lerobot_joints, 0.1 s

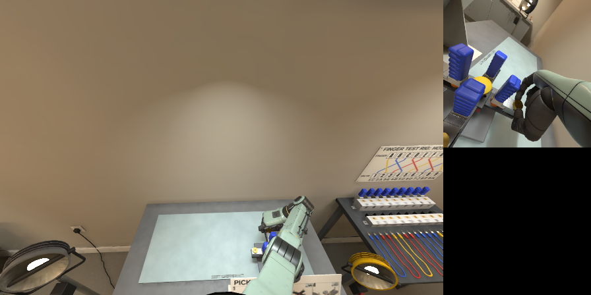R joints 35 40 39 31 -100 -124, 570 -226 108, 0 1 -100, 3 100 1, 5, tips 17 39 128, 28 74 131, 8 52 85, -13 49 76. Torso joints 774. Base. Camera 117 6 1010, 80 5 -60, 7 -100 0
{"j1.pos": 34.8, "j2.pos": 39.7, "j3.pos": 38.9, "j4.pos": 31.0, "j5.pos": -99.7, "j6.pos": -123.7, "grip.pos": 5, "thumb_x.pos": 16.7, "thumb_y.pos": 38.8, "thumb_z.pos": 128.1, "index_x.pos": 28.4, "index_y.pos": 74.0, "index_z.pos": 130.9, "middle_x.pos": 8.3, "middle_y.pos": 52.2, "middle_z.pos": 85.1, "ring_x.pos": -13.5, "ring_y.pos": 48.8, "ring_z.pos": 75.9, "t1.pos": 774.5, "forward.pos": 0.0, "left.pos": 0.0, "turn_left.pos": 0.0}

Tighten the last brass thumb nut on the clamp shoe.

{"j1.pos": 34.8, "j2.pos": 39.7, "j3.pos": 39.0, "j4.pos": 31.0, "j5.pos": -99.7, "j6.pos": -123.7, "grip.pos": 0, "thumb_x.pos": 24.7, "thumb_y.pos": 44.8, "thumb_z.pos": 125.1, "index_x.pos": 25.7, "index_y.pos": 68.2, "index_z.pos": 127.8, "middle_x.pos": 8.3, "middle_y.pos": 52.2, "middle_z.pos": 84.3, "ring_x.pos": -13.5, "ring_y.pos": 48.7, "ring_z.pos": 75.9, "t1.pos": 774.5, "forward.pos": 0.1, "left.pos": 0.0, "turn_left.pos": 0.0}
